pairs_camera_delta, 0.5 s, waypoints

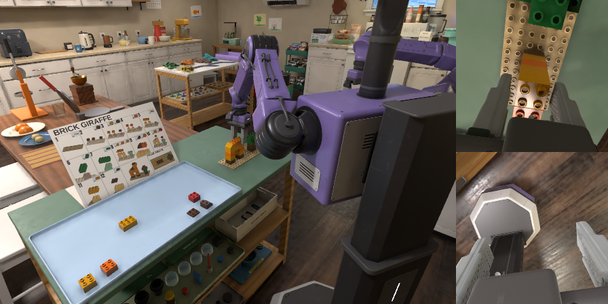R 506 -201 1078, 2 89 46, 94 -17 29, 94. L 51 -58 1230, 2 89 46, 76 29 -58, 45. Base. Camera 618, -2 -89 -46

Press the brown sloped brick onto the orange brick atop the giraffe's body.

R: position x=+0 y=+0 z=+0 | L: position x=-28 y=-1 z=-85 rotation rx=+0.2 ry=-0.5 rz=-0.2 | base forward=+0 left=+0 turn_left=+0.0
